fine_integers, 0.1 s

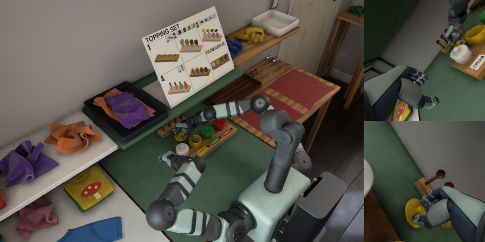R 630 -56 25, 10 3 -99, 97 24 10, 29, tips 13 18 104, 18 61 106, 4 60 105, -11 61 102. L 447 169 134, 25 -3 -97, -96 9 -26, 45, tips 13 -11 105, 18 -68 105, 3 -68 105, -10 -69 102. Base. Camera -198 677 1165, 54 -49 -69, -68 -74 -1
62969,-5572,2527,18999,24223,1249,2948,1282,1830,10415,1783,6064,10583,372,6012,10533,-1063,6103,10221,44699,16945,13379,-19962,21817,-2880,4461,1293,-1075,10486,1777,-6779,10545,349,-6812,10538,-1035,-6890,10226,0,0,0

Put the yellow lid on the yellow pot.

62970,-5576,2491,18994,24219,1258,2115,1282,2230,10415,1783,5364,10483,372,5512,10533,-1063,5603,10221,44711,16947,13372,-19958,21815,-2873,4440,1295,-1002,10437,1780,-6758,10544,344,-6865,10533,-1039,-6869,10224,-14,23,2
